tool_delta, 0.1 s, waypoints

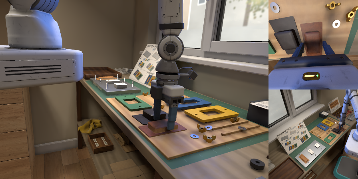R 103 233 540, 0 100 0, 43 0 -91, 67. Base. Camera 270, 1 24 97, 100 -5 0

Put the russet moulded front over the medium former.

R500500511500500499500 B499500499
